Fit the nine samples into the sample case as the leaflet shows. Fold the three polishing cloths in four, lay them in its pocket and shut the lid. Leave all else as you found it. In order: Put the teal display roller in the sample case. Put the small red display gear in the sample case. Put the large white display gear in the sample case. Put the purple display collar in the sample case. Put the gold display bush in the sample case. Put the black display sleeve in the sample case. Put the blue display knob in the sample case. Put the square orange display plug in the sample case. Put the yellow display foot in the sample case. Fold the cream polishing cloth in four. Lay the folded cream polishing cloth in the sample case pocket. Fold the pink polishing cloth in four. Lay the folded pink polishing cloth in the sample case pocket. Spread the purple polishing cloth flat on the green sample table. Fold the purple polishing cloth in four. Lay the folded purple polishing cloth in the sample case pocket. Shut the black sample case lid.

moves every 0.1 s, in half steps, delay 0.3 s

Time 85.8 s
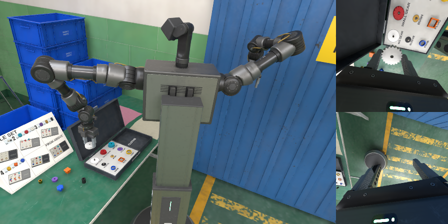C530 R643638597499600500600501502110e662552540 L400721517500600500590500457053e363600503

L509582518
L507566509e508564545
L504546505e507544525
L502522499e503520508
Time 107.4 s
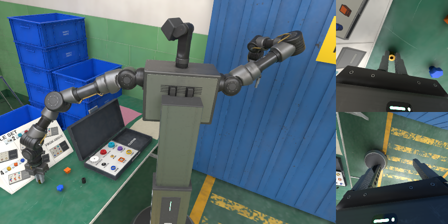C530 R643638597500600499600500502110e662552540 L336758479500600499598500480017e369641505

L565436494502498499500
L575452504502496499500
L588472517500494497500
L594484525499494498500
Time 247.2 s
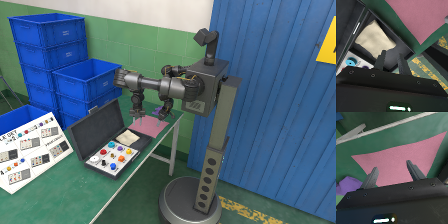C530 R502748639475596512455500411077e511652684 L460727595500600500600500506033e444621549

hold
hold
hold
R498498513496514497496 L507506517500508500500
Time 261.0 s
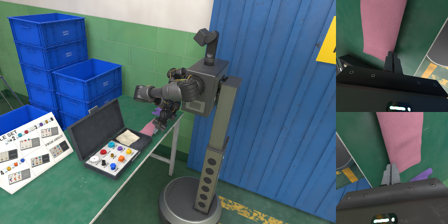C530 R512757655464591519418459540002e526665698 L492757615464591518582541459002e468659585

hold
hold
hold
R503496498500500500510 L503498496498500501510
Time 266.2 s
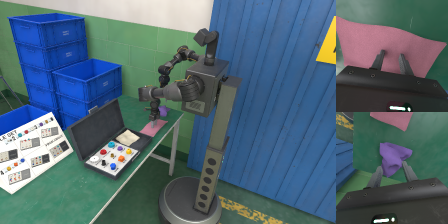C530 R505730696500600500401500486054e543624727 L490759642500600500545500589040e474662591

hold
hold
R498502501
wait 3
R500500500 L502506499500500500491
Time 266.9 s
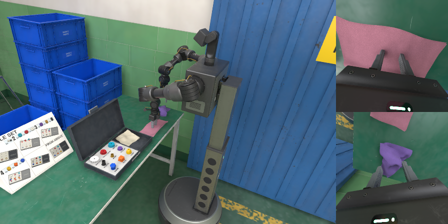C530 R505730697500600500401500486054e543624727 L490759642500600500545500589040e474662591

hold
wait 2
L499506498499500498503
hold
L499506498500500500494
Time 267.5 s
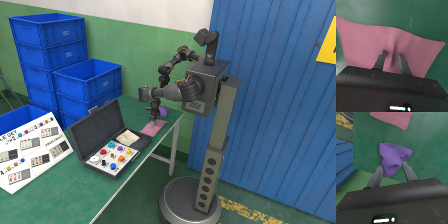C530 R505730696500600500401500486054e543624727 L490759642500600500545500589031e474662591

hold
hold
hold
hold
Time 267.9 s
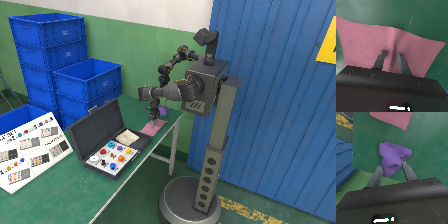C530 R505730697500600500401500486054e543624727 L490759642500600500545500589033e474662591

hold
L499506498500500500494
hold
hold
hold
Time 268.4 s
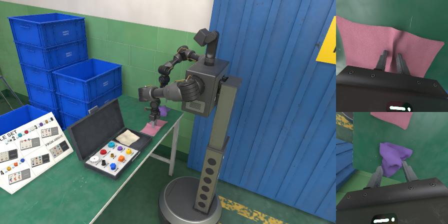C530 R505730697500600500401500486054e543624727 L490759642500600500545500589021e474662591

L499506498500500500494
hold
hold
hold
L499506498499500498494
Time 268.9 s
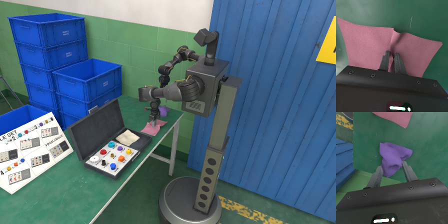C530 R505730697500600500401500486054e543624727 L490759642500600500545500589015e474662590

hold
hold
hold
L499506498498500501497
hold
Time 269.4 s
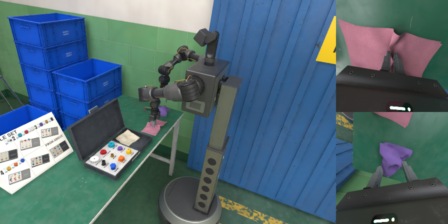C530 R505730697500600500401500486054e543624727 L490759642501600500545500589009e474662591

L499506498500500500504
hold
L499506498500500500495
hold
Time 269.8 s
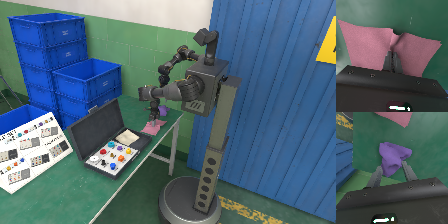C530 R505730697500600500401500486054e543624727 L490759642500600499545500589004e475662591

hold
hold
hold
hold
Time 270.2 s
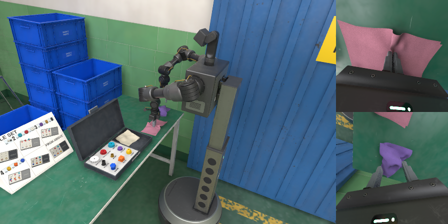C530 R505730696500600500401500486054e543624727 L490759642500600500545500589002e475662591

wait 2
L499490498
L499474498
L499460498
L499458498
L499458498
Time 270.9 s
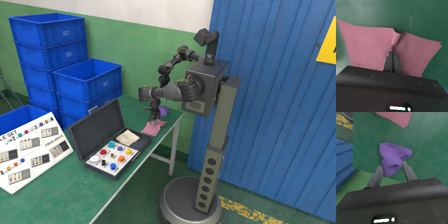C530 R505730697500600500401500486054e543624727 L490757642500600500545500589002e473661590

L502456499e488470502
L500454496e483458503
L497452490e478448501
L497450486e477452497
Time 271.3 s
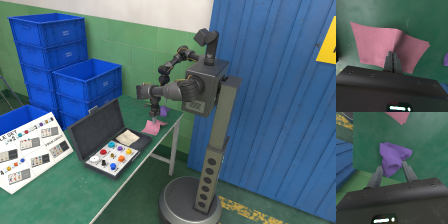C530 R505730697500600500401500486054e543624727 L490749641500600500545500589002e470656590

L497448486e479452496
L498448488e482448496
L498450488e483440498
L498448488e485438497
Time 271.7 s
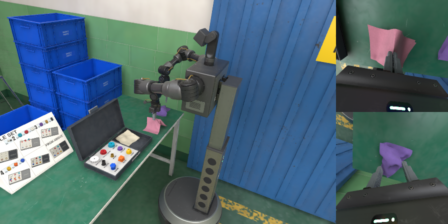C530 R505730697500600500401500486054e543624727 L490739639500600500545500589002e466646589

L498448488e484446493
L497448486e485452490
L497450486e488446491
L498448488e492440493
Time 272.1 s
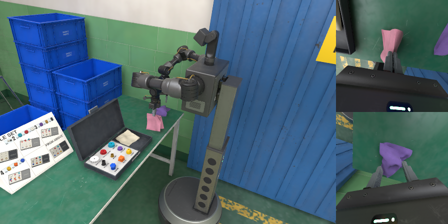C530 R505730697500600500401500486054e543624727 L489728637500600500545500589002e463634589

L498452488e492450493
L500468491e494468494
Le496486497
hold
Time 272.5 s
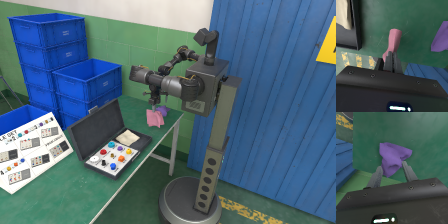C530 R505730697500600500401500486054e543624727 L488718634500600500545500589002e460624587

hold
hold
hold
hold
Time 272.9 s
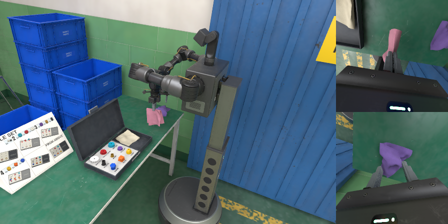C530 R505730697500600500401500486054e543624727 L488716634500600500545500589002e460622587

hold
hold
hold
hold
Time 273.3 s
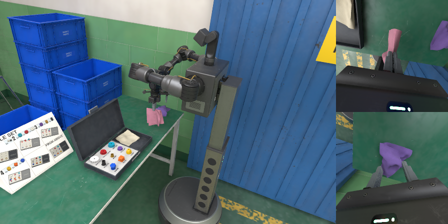C530 R505730697500600500401500486054e543624727 L488716634500600500545500589002e460622587

hold
L496500493
L480498463
L460496428
L448496406500498500500
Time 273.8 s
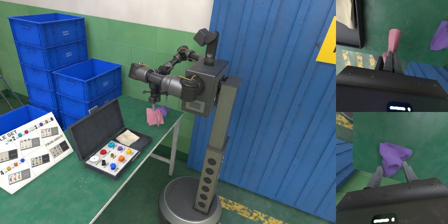C530 R505730697500600500401500486054e543624727 L488716634500600500545500589002e460622586

L446496399
L448496403500498500500
L450496406
L450498411500498500500
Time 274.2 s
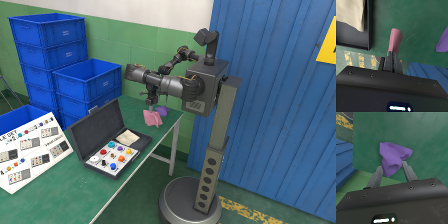C530 R505730697500600500401500486054e543624727 L481716620500600500545500589002e451621571

L451498413
L450498414e482488405
L450500414e488488408
L451500415
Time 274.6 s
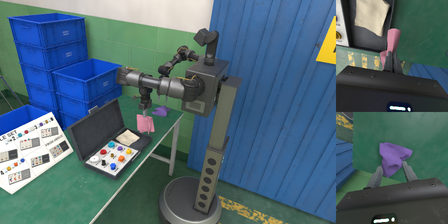C530 R505730697500600500401500486054e543624727 L470715601500600500544500590002e444620550

L452498414500498500500
L452498414
L454502418498498501500
L466518439
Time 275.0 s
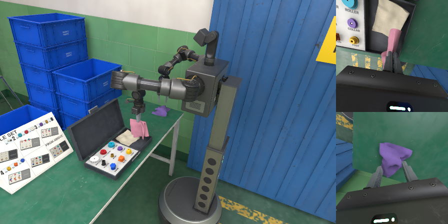C530 R505730697500600500401500486054e543624727 L460715584500600500544500590002e442618530

L481532465
L488542479
L491542484
L497542490e501526497
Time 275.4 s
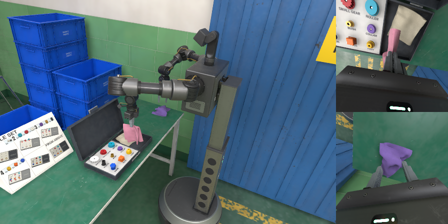C530 R505730696500600500401500486054e543624727 L452717569500600500542500591002e443620517

L503540501e499522514
L508538518493500504500
L515536531486500508500
L518534540482500508500
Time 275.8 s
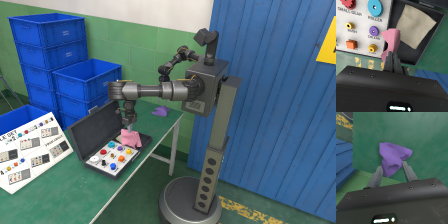C530 R505730697500600500401500486054e543624727 L451726567500600500543500591002e443626516

L518534540480500509500
L519534538480500509500
L518534536481500511500
L518536536481500511500
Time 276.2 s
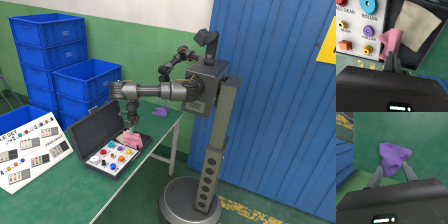C530 R505730697500600500401500486054e543624727 L454733573496599490542511590002e442631535

L519534538481500511500
L519534538480500509500
L519534538480500509500e543526606
L518536536480500509500e550520607
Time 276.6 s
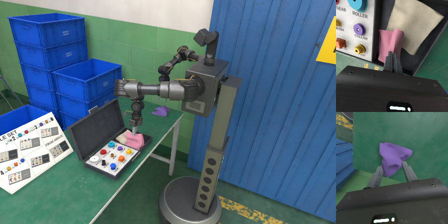C530 R505730696500600500401500486054e543624727 L457741580489597477541526588002e446638555

L516534537481502511500e557524603
L517534534481500511500e560540583
L515530531483500510500e559544570
L510520517e539528545
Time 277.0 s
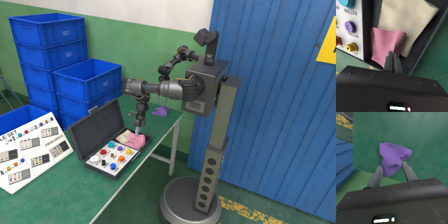C530 R505730697500600500401500486054e543624727 L461748588484592463539540583002e456643576

L504508507e516510521
L497500499498500501500e502502499
L499500498500500500500e501500502
hold
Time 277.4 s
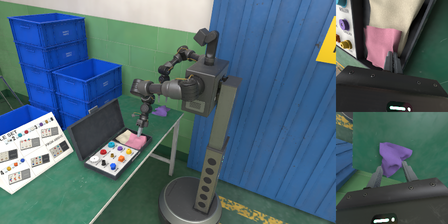C530 R505730697500600500401500486054e543624727 L463753593479587455537550578002e464649586

hold
L501498502
hold
hold
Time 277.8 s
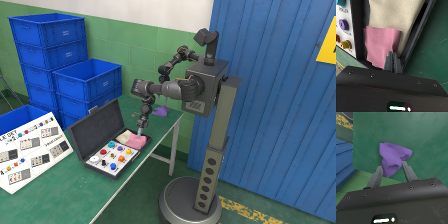C530 R505730696500600500401500486054e543624727 L463753593479587455537550578002e464649586

L499496498500500500510
L498494497500500500520
L498492497
L499490498
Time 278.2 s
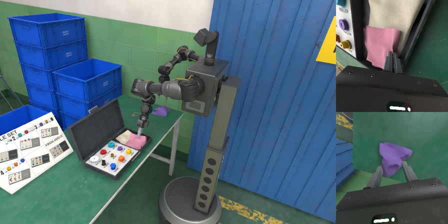C530 R505730697500600500401500486054e543624727 L463753593479587455537550579002e464649586

L502480503
L506470510e501474513
L510460517e504456520
L510448522e509442532
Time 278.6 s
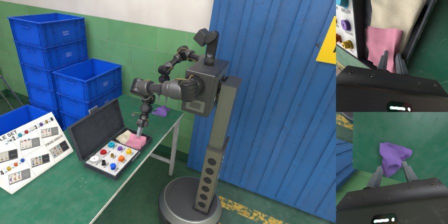C530 R505730697500600500401500486054e543624727 L463751593479587455537550579022e463647585

L511430524e507428528
L511416524e506414524
L503404526e508402523
L497408527
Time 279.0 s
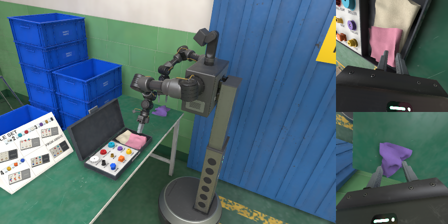C530 R505730697500600500401500486054e543624727 L464742596479587455537550579022e464636590

L495440519
L498476508
hold
hold
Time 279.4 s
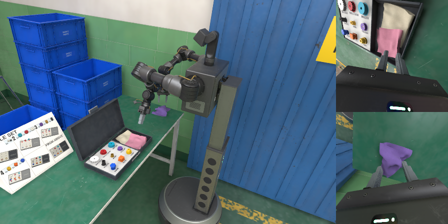C530 R505730697500600500401500486054e543624727 L465724601478587455537550579022e466620593

hold
R496502500500484500500
R490502499500470500497
R487504498500462500500
